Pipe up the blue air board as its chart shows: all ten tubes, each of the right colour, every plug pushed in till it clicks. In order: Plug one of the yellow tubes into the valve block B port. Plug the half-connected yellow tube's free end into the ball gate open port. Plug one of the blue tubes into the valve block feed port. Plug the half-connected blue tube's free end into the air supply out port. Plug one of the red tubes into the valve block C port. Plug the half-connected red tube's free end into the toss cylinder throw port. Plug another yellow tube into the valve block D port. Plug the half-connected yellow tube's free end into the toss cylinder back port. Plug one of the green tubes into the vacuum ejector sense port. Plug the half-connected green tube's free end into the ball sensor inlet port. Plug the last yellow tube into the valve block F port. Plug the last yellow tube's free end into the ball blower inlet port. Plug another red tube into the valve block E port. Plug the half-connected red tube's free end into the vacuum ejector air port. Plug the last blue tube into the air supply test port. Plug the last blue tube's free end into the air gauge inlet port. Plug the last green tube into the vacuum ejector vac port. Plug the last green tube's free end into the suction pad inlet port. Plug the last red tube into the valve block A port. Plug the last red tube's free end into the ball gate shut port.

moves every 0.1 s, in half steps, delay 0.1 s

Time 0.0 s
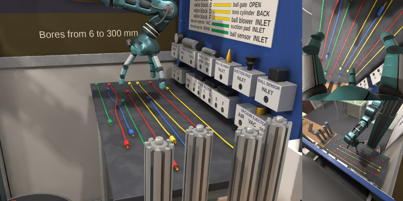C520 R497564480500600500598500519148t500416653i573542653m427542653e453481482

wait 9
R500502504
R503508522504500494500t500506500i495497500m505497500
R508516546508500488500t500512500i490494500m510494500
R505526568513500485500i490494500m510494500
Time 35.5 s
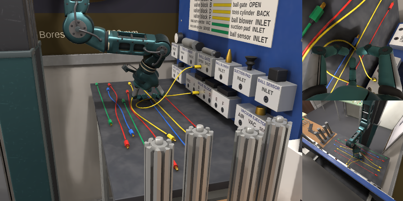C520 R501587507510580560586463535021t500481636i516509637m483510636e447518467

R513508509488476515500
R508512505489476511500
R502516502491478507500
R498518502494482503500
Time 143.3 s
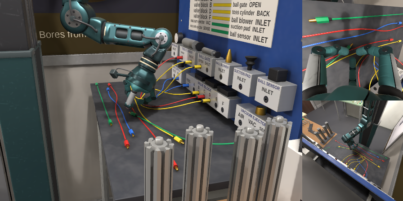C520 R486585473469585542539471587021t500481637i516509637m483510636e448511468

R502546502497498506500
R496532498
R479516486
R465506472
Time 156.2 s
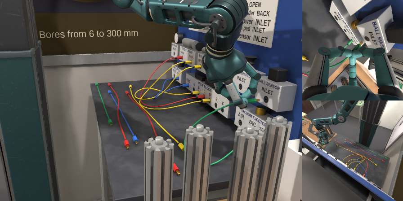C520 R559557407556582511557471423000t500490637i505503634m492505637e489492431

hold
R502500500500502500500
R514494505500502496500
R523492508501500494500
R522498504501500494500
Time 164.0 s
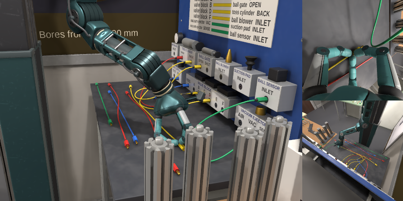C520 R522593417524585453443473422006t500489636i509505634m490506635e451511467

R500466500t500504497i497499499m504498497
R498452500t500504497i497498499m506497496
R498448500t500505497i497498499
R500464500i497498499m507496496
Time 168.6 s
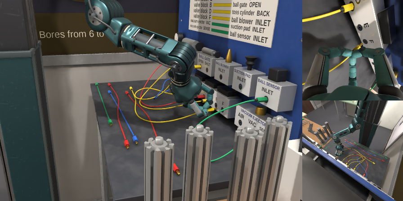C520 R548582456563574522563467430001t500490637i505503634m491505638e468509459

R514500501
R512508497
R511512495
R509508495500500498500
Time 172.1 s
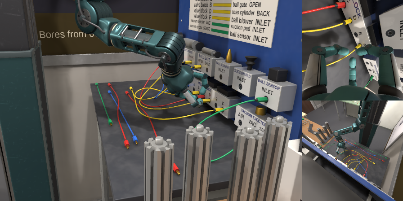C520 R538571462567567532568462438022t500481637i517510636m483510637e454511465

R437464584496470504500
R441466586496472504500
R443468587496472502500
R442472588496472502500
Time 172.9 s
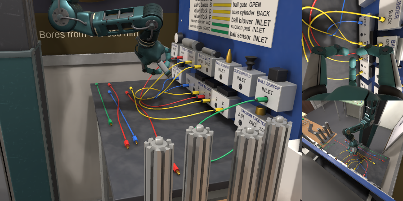C520 R512558499546574549589462473021t500481637i517510636m483510637e435510467

R446484593495474506500
R446488595495474508500
R446492595495474508500
R446496595493474507500
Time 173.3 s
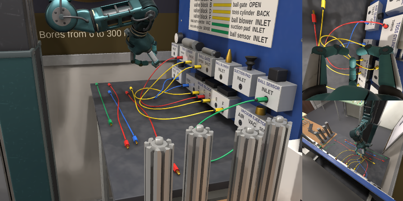C520 R500555519534578552593465491021t500481637i517510636m483510637e437510461

R448504595493474507500
R446518593493472507500
R447534587495470508500
R453560565499470506500
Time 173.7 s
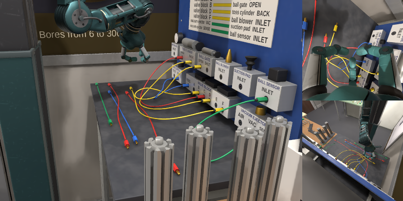C520 R488557538520583553595470511021t500481637i517510636m483510637e447511465

R465582543502472504500
R478590518504476502500
R490584503506482501500
R498570500504486500500
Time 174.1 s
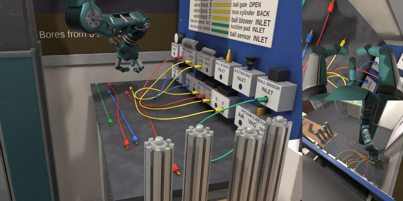C520 R481574546508582556591471528021t500481637i517510636m483510637e451511468

R502554504502490500500
R504530504500494500500
hold
hold
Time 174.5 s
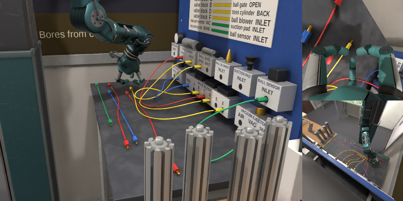C520 R481583546505582558590471534021t500481637i517510636m483510637e453511471

hold
R497488512496496502500
R496482522492490501500
R497504524492486501500
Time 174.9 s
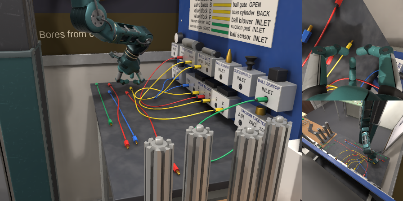C520 R480581548503583556589472536021t500481637i517510636m483510637e455511474

R498536518494486499500
R499546510496490500500
R500540502498494500500
R500530498
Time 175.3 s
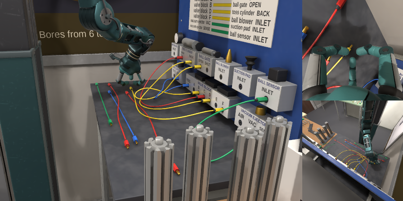C520 R480588551499585553585474545021t500481637i517510636m483510637e459510480

R498522498
R492510497
R486504497
R488500497
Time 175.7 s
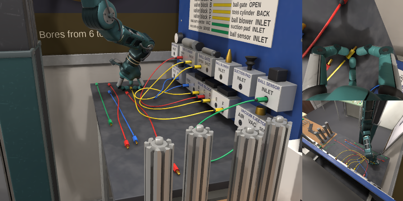C520 R479592550498585553585474545021t500481637i517510636m483510637e459510480

R496500498
R505502490
R512506481t500503500i498499500m503499500
R510510479t500505500i496498500m504497500
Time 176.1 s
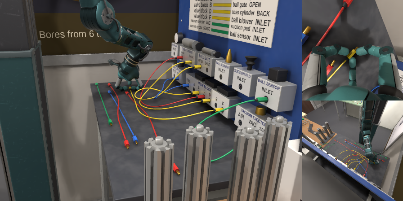C520 R479592549498585553585473545021t500481637i517510636m483510637e459510479

R506510485t500505500
R501510490t500504500i496497500m504498500
R499510494t500504500i496497500m504498501
Rt500504500i496497500
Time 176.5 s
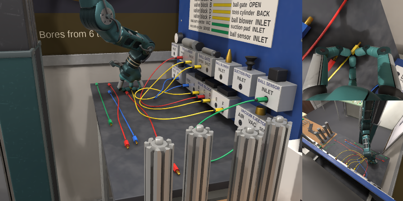C520 R480593547499585553585473545010t500487636i512507637m489506636e459510478

R496510498t500502498i497498497m502499498
Rt500502497i495497496m503498496
Ri496498497
R496502498t500503498m504498497
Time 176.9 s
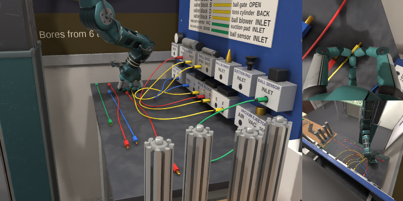C520 R480593547499585553585473545007t500488636i510506634m490506636e459510478

R496494498t500503498i498499500
R498482500t500504497i498499500m505497496
R500466500i497498500m506496496
R500452500t500506496i496498499m507496495
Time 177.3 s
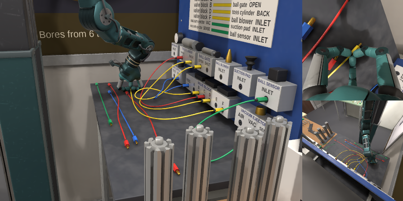C520 R480591546499585553585473545006t500488636i509505634m490506635e457510477

R500448500i494496496
R500466500t500506497m508495495
R500488500t500507496i493496495m509495494
Ri494497496m510495493
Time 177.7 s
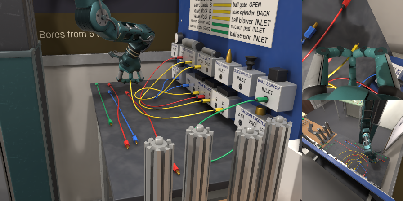C520 R480582546499585553585473545002t500489635i506503633m491505635e456511474

Rt500508495i494497496m511494492
Rt500509495i493496496
R500490500500502500500t500509494i493496495m512493491
R500466502500508498500t500510493i492495494m513492490
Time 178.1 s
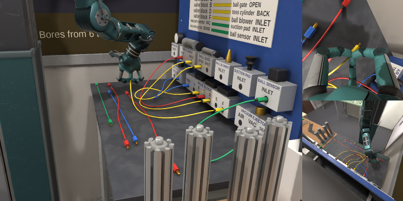C520 R480582546499585553585474545001t500490636i505503633m491505636e455511474

R502438502502516496500t500511493i491495493m514492489
R508414501503526494500t500511492i490494492m515492488
R519404490501532494500t500512491m515491487
R533410471503536494500t500513491i489494491m516491486
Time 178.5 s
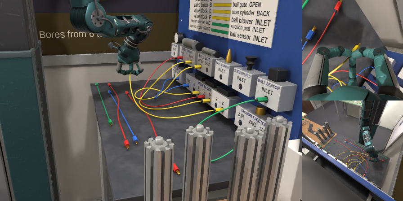C520 R481568546509584553590470532001t500490637i505503633m491505637e451511469

R547428453504538496500t500513490i488493490m517490485
R557448436506538499500t500514490
R564464424508538499500t500514489i487493489m518489484
R567476415510538497500t500515489i486492488m519489483
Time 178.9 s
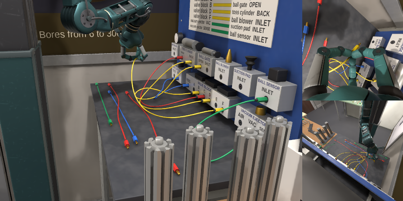C520 R492554535524582551595468506001t500490637i505503634m491505637e445511463

R566486410512538497500
R564494408511538495500t500516487i485491486m520488481
R564498406509536495500
R564502404509534495500t500517486i484491484m522488479
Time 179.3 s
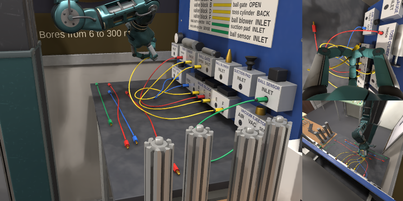C520 R506551517539577550592467478001t500490637i505503634m491505637e437510464

R562506404509534495500
R561508402507534493500t500518485i483490483m523487477
R559510402505532492500
R557512401505532492500t500519484i482490482m524486476
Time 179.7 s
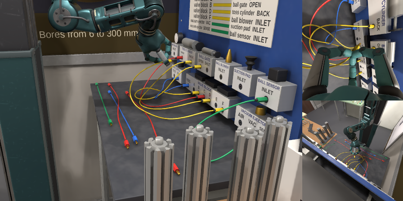C520 R519551496553572544583466456001t500490637i505503634m491505637e438510469

R557514399505532492500
R559516402503532492500i481489481m524486475
R560516406501530492500
R559516418501528492500
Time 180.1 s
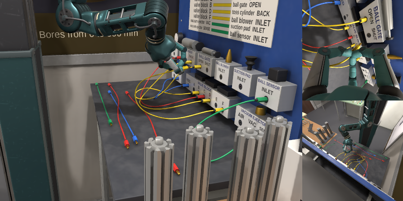C520 R531554475565568533569464437000t500490637i505503634m491505638e446511469

R557512434501526494500
R553508457500522496500
R543506476500518496500
R523504492t500518486i483490484m522487478
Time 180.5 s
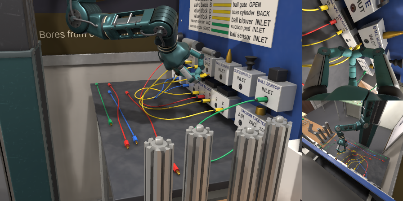C520 R543556463573565522556462426000t500490637i505503634m491505638e452511466

Rt500516488i485491487m520488481
R500498500t500515489i487492488m519489483
hold
R500500500t500515488
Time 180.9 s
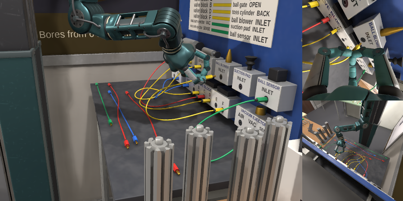C520 R545556462574564520554462425000t500490638i505503634m491505638e452511466

hold
R506498503498500502500
R519494508497498508500
R525494511497496510500
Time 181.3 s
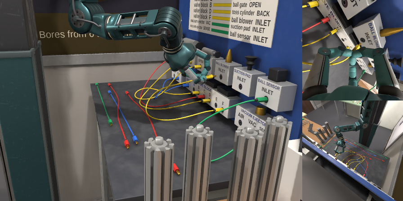C520 R547556463572566520555462425000t500490638i505503634m491505638e454511466

R522502504
R514508497
R511510495
R508506497
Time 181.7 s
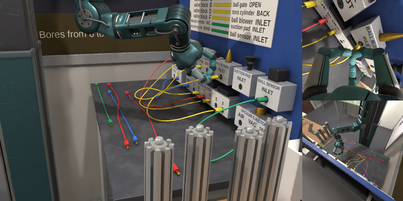C520 R550557463570568520557463426000t500490638i505503634m491505638e459511464

R504496502500500496500
R508490505501500494500
R514492505501500492500t500517486i484491485m521488479
R516496504t500518485i482490483m523487477
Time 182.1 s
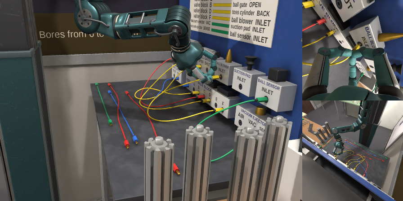C520 R551556464573566521556462426000t500490638i505503634m491505638e458511464

R512500503500500496500t500520483i481489480m524486474
hold
hold
hold
R516496504
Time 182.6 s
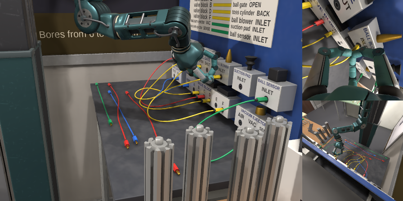C520 R552556464573565521555461426000t500490638i505503634m491505638e458511464

R522496504
R528496505
R531496507
R529496507
